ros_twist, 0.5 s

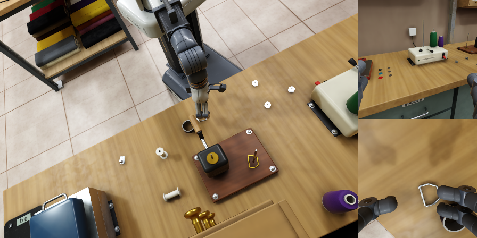R 534 -353 41, 7 -4 -100, 70 -71 8, 45, tips 0 -32 130, 12 30 131, -12 30 131. L 463 408 204, 80 -60 -7, -60 -79 -9, 126, tips 0 75 145, 12 -74 147, -12 -74 147. Camera 878 -541 779, -45 10 -88, 62 75 -23

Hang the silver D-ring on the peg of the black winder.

right_twist: {linear: {x: 0.000, y: -0.040, z: -0.042}, angular: {x: 0.06, y: 0.11, z: 0.39}}
right_gripper: {position: 0.045}
right_thumb: {thumb_x: 0.000, thumb_y: 0.000, thumb_z: 0.000}
right_index: {index_x: 0.000, index_y: 0.000, index_z: 0.000}
right_middle: {middle_x: 0.000, middle_y: 0.000, middle_z: 0.000}
left_twist: {linear: {x: 0.000, y: -0.001, z: 0.000}, angular: {x: 0.00, y: 0.00, z: 0.00}}
left_gripper: {position: 0.126}
left_thumb: {thumb_x: 0.000, thumb_y: 0.000, thumb_z: 0.000}
left_index: {index_x: 0.000, index_y: 0.000, index_z: 0.000}
left_middle: {middle_x: 0.000, middle_y: 0.000, middle_z: 0.000}
